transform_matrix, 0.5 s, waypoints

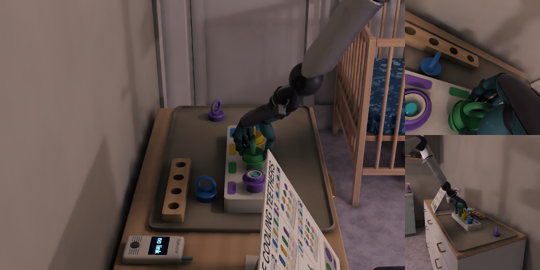R 565 113 92, 0 -1 -100, 91 -41 1, 42, tips 14 20 124, 21 78 125, 3 77 125, -12 70 122, -27 72 109. Base. Camera 665 1368 839, 2 -87 -48, -100 0 -4
matrix: 0.410 0.912 0.005 0.565 0.912 -0.410 -0.015 0.113 -0.011 0.011 -1.000 0.092; gripper: 0.042; thumb: 0.014 0.020 0.124; index: 0.021 0.078 0.125; middle: 0.003 0.077 0.125; ring: -0.012 0.070 0.122; little: -0.027 0.072 0.109
base: 0.000 0.000 0.000

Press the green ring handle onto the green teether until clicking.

matrix: 0.411 0.912 0.004 0.565 0.912 -0.411 -0.014 0.113 -0.011 0.010 -1.000 0.101; gripper: 0.065; thumb: 0.015 0.003 0.124; index: 0.021 0.093 0.125; middle: 0.003 0.091 0.125; ring: -0.012 0.088 0.122; little: -0.026 0.086 0.109
